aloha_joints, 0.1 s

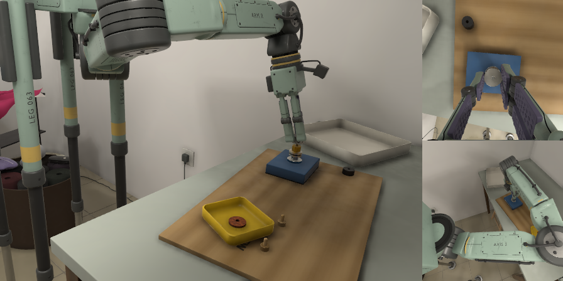R joints 37 105 -80 121 90 -86 -102, 659 183 105, 30 4 -95, 14 -99 0, 25. Torso joints 590. Base. Camera 917 -552 348, -52 78 -35, 82 58 7
[0.652, 1.830, -1.403, 2.118, 1.579, -1.509, -1.782, 0.21, 0.590, 0.000, 0.000, 0.000]

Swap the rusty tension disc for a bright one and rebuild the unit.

[0.652, 1.826, -1.409, 2.121, 1.573, -1.506, -1.780, 0.12, 0.590, 0.000, 0.000, 0.000]
